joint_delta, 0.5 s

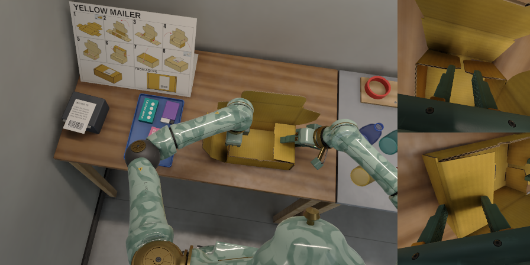R joints 60 34 -65 92 96 -75 63, 521 -83 83, 13 52 -85, -12 85 51, 55. L joints 71 25 -77 88 98 -108 7, 511 113 76, 6 1 -100, 100 4 6, 29. Torso joints 320. Base. Camera 86 169 1179, 36 5 -93, 15 -99 1

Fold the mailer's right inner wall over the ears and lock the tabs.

R578406384459409343711490 L491497500487491509488501 T499 B500500500
